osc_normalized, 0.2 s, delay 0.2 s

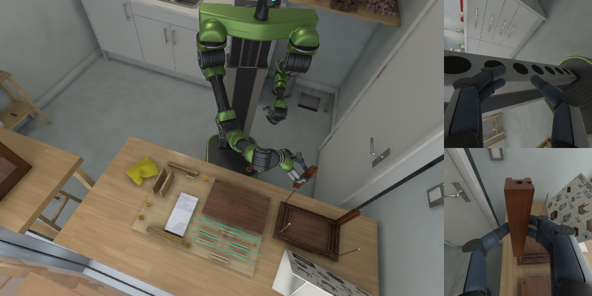R 672 185 1189, 34 83 -45, 93 -36 5, 20, tips 0 -18 145, 12 19 146, -12 18 145. L -12 189 811, -84 -21 -50, 42 33 -84, 41, tips 0 30 146, 12 -29 146, -12 -29 147. Base. Camera 1104 -230 2038, -55 6 -83, 2 100 6

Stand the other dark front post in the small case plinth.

[-0.002, 0.001, -0.026, 0.000, 0.000, 0.000, 0.92, 0.000, 0.000, 0.000, 0.000, 0.000, 0.000, 0.000, 0.000, 0.000, 0.000, 0.000, 0.000, 0.000, 0.000, 0.000, 0.35, 0.000, 0.000, 0.000, 0.000, 0.000, 0.000, 0.000, 0.000, 0.000, 0.000, 0.000, 0.000]
